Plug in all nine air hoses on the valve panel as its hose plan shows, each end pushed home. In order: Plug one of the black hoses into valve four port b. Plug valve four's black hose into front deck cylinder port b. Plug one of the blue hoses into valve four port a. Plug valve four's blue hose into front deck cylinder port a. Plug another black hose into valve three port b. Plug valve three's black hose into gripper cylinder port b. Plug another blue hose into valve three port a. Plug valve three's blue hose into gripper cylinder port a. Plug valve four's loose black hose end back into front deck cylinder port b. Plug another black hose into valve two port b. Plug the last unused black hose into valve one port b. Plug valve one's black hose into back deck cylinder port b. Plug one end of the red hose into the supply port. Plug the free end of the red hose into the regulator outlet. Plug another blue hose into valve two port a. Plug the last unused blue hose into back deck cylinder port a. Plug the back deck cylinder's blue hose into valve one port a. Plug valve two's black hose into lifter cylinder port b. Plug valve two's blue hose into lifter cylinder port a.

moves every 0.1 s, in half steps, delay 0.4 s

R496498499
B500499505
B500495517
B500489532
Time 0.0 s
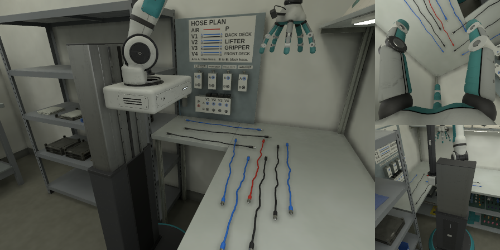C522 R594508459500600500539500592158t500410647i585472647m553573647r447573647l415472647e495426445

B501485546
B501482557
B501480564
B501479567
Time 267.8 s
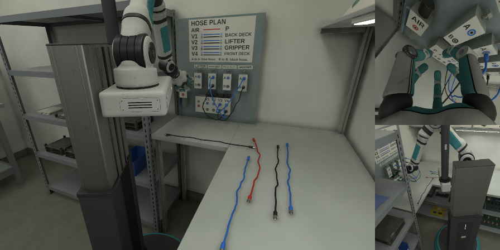C522 R495564578537562569583510445045t500470647i529490647m518524647r482525647l471490647e465437482

R492528457474486515500
R493532455475486517500
R495534454477484520500
R495538449476484522500
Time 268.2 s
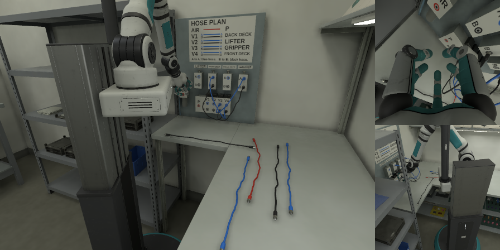C522 R492571569524580555589506454045t500470647i529490647m518524647r482525647l471490647e467435479

R497540448477484525500
R497540448480486527500
R495536449483486530500
R495536449486486532500t500503500i497501500m498498500r501497500l504501500
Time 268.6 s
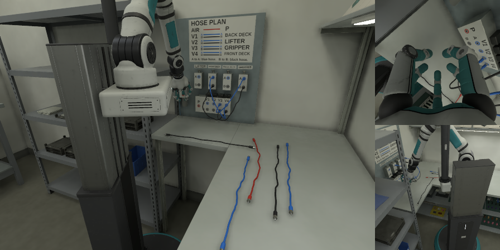C522 R490578559506591541593510464045t500470647i529490647m518524647r482525647l471490647e472436479

R494536451489488532500t500503499i496501499m497497499r502497499l504502499
R495536454491490533500t500501500i499500500m499499500r500499500l501501500
R495534454494490535500t500501500i499501500m499499500r501499500l502501500
R495532456496492532500t500504499i495502498m497496498r503496498l506502498
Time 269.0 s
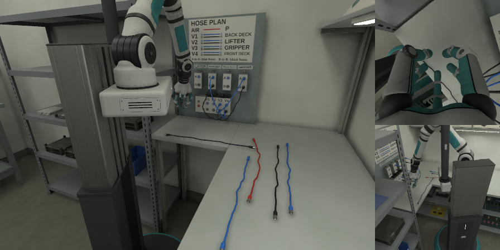C522 R489587548482595526593525472045t500470647i529490647m518524647r482525647l471490647e481441482

R497526463498496526500t500500501i501500500m500499500r500501500l501500500
R497518473499498522500t500500501i500500501r500500501
R496512482499498514500t500499500m501502501r499501501
R497508488500500507500
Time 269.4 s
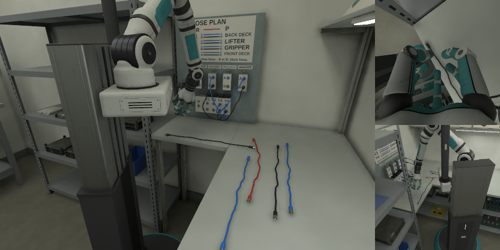C522 R487595537457588518585546477040t500472646i526491646m516522647r483523646l474492647e492450486

R498502493500500503500
R498498496
hold
hold
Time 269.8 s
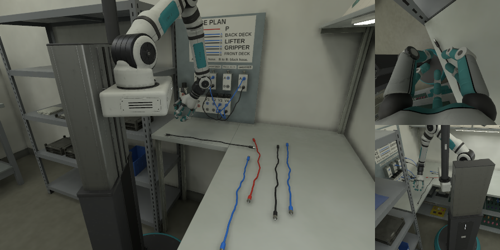C522 R486599532445582516578558477038t500473647i526492647m516521646r484522647l475492646e497455487

R489510502i498501499m500499500r501499500l501500500
R478524506498498499500i497501499m499499500l502500500
R466536512498498496500t500504499i493502497m496495498r504495498l506502498
R456544515499498494500t500502500i499500500m499498500r501498500l501501500
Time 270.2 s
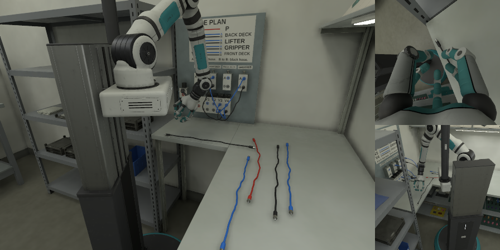C522 R486599532444581516578558478038t500473646i526492647m516522646r484522646l474492647e498456487

R452550514499496494500i497501499m498497499r502497499l503501499
R452552514499494494500t500499501i502499501m501501501r499501501l498499501
R462546511499496494500t500501500i499500500m499499500r501499500l502500500
R472538507499498494500t500500501i502499501m501501501r499501501l499499501
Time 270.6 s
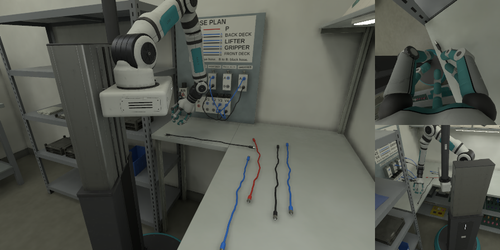C522 R479607535445583514580556478031t500475646i521493645m514519646r486519646l478493646e495461493

R485528504
R493520500
R497514498l499500500
R498508499t500503499i499501500m499499500r501499500l502501500
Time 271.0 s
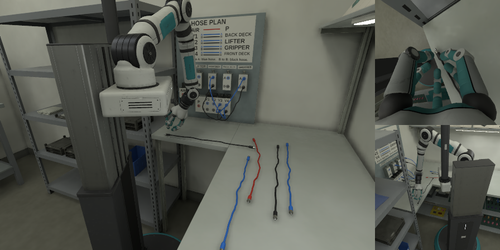C522 R471618537448585511583553480031t500475646i522493646m514519646r486519646l478493646e490468500

R501506498i497501499m498497499r502497499l503502499
R502504497t500506498i493502497m495494497r505494497l507503497
R502504497t500503500i498501500m498498500r502498500l502501500
R502502497t500504501i498501501m498497501r502498501l503501501
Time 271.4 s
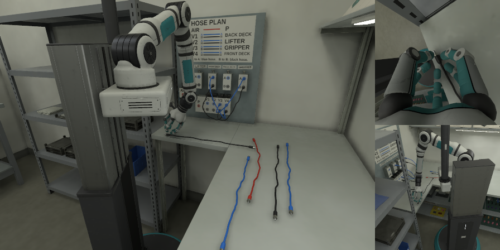C522 R470622538449585512583553480032t500475647i523492646m514519647r486520647l477492647e490471501

R502502497t500503501i499501502r501499502
R502500497t500504501i497501501m498497501r502497501l504501501
R502500497t500504500i495501500m497496500r503496500l505501500
Rt500501499i498500499m499498499r501498499l502500499
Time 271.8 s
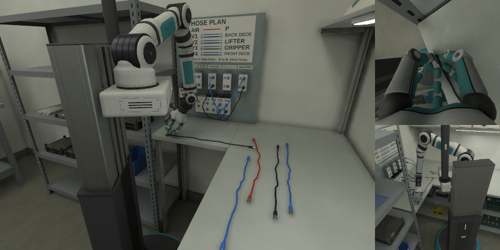C522 R471623537449585512583553480023t500480646i519494646m511516646r488516646l481494646e490473502

Rt500505497i493502496m496494496r504494496l507502496
R498498499t500502500i499501500m499498500r501498500l502501500
Rt500499500i501500500m500501500r500501500l499500500
Rt500501499i498501499m498498499r502498499l503501499
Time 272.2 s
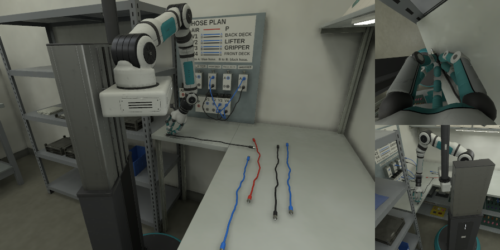C522 R472624537449585512583553480015t500485647i516495647m509512647r491513647l485495647e491473502

Rt500506497i492503496m495493495r505493495l508503495
Rm495493496r505493496l508503496
hold
Rt500499500i499500500m499499500r501499500l501500500
Rt500499500
